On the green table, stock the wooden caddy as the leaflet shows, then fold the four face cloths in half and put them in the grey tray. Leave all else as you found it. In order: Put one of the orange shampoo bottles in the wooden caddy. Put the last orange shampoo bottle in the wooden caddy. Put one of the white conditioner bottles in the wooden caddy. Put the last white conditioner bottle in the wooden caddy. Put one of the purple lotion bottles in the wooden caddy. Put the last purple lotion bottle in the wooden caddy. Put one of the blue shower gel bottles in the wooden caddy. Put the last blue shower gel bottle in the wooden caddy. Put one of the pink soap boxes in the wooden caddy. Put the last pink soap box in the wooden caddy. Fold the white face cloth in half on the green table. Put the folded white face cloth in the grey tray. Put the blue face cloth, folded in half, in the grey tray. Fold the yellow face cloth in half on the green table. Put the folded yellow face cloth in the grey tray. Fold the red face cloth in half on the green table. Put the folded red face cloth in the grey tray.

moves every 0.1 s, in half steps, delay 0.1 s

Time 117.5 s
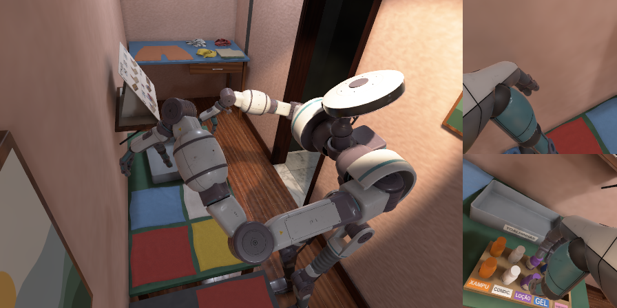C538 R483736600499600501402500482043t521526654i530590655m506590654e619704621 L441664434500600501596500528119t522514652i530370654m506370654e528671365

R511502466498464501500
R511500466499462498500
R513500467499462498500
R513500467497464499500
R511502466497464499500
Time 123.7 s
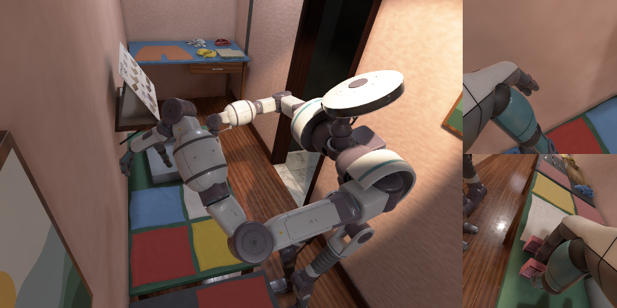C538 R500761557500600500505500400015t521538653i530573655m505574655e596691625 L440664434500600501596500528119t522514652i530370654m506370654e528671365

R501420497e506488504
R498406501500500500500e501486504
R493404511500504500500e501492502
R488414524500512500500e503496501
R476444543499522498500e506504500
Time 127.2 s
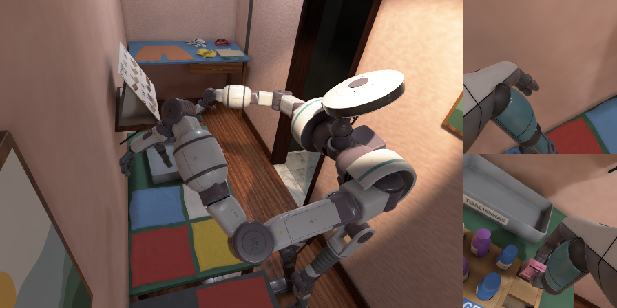C538 R458752632499600500404500472015t522538653i530573655m505574654e594690626 L441664434500600501596500528119t522514652i530370654m506370654e528671365

R498508501500504500500
R496510501500506500500
R496516501
R496518501500502500500
R498520501
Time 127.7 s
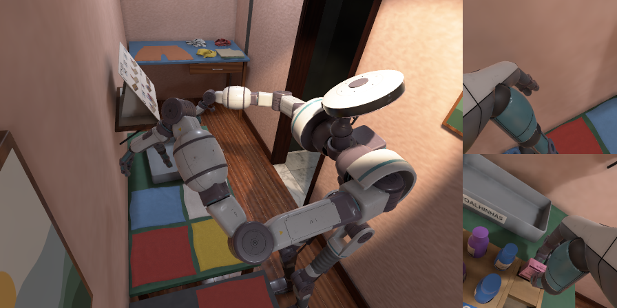C538 R457756632500600500403500475015t522538653i530573655m505574654e593690625 L441664434500600501596500528119t522514652i530370654m506370654e528671365

R500518500
R503524501
R501532502
R501536502
R501530502
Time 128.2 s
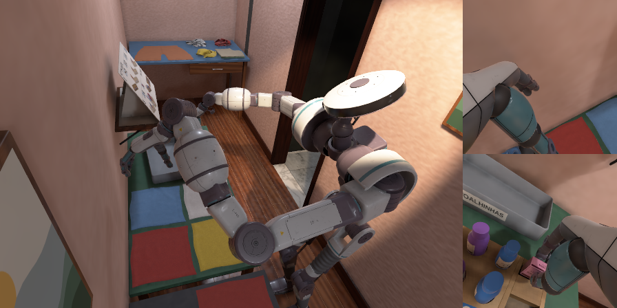C538 R457759632499600500403499476015t522537654i530572655m505573654e592691625 L441664434500600501596500528119t522514652i530370654m506370654e528671365

R503524501
R503520501t501516496i500491497m501497499
hold
hold
hold
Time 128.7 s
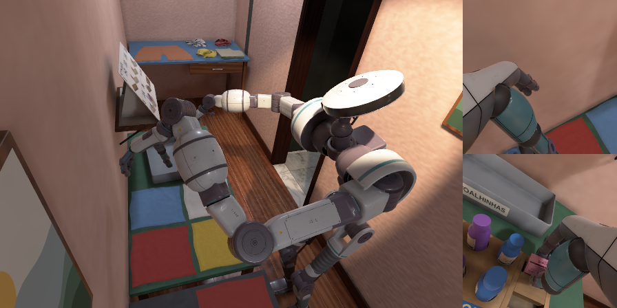C538 R457763632500600500403500476014t522538654i530572655m506574654e592692625 L440664434500600501596500528119t522514652i530370654m506370654e528671365

hold
R501502497
R500502496
R500500496
R503500497
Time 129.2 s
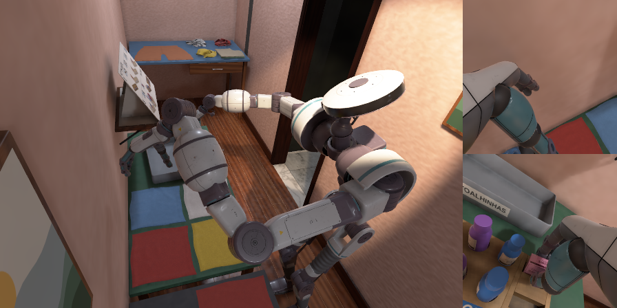C538 R457763632499600500403499476015t522538654i530572655m506574654e592692625 L441664434500600501596500528119t522514652i530370654m506370654e528671365

R501500497e499492503
R500500500497500499500
R499500503493500498500
R499500503490500497500
R499502503488500496500
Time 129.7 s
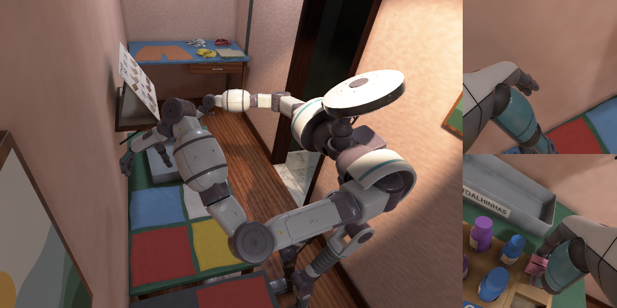C538 R457763632500600497403500476015t522538654i530572655m506574655e592691625 L441664434500600501596500528119t522514652i530370654m506370654e528671365

R499500503488500496500
R500502504488500496500
R500502504488500496500
R500504504490500497500
R499504503490500497500
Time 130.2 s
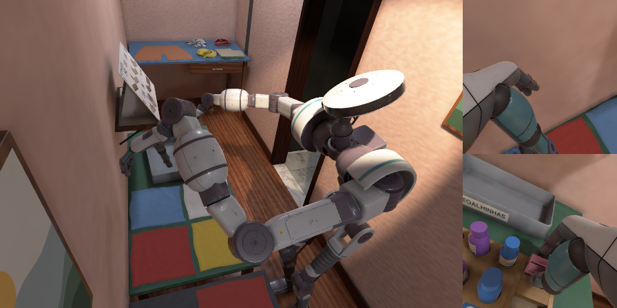C538 R457762632504599486403500476015t522538654i530572655m506574654e588692624 L441664434500600501596500528119t522514652i530370654m506370654e528671365

R499504503492500496500
R499506503495500498500
hold
hold
Rt500512497i499492498m500498500
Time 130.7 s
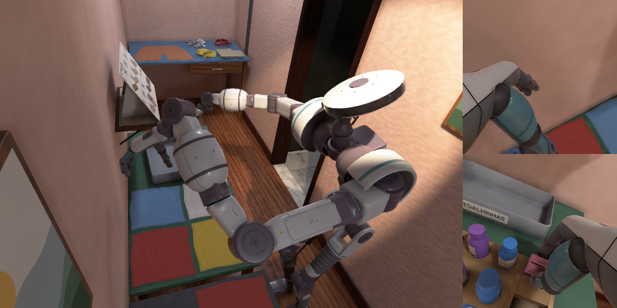C538 R457762632505598481403500475015t522538654i530572655m506573654e586693623 L441664434500600501596500528119t522514652i530370654m506370654e528671365

Rt500504499i500497499m500499500
Rt500499500i501500500m500501500
Ri500501500
Rm500502500
Rt500500499i500501500
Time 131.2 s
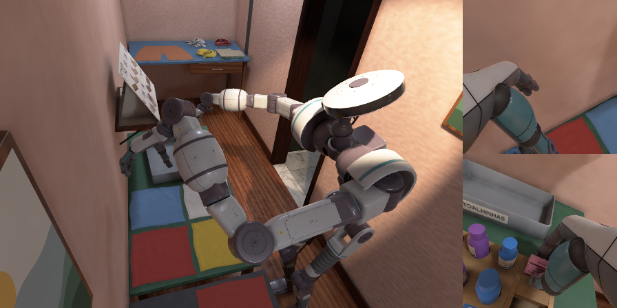C538 R457762632505598481403500475018t522535654i530574655m506573653e586693623 L441664434500600501596500528119t522514652i530370654m506370654e528671365

Rt500498500i500503500m500505501
Rt500494499i500508499m500510501
Rt500492500i500512500m500515502
Rt499495500i500509500m499516502
Rt499500500m499513502
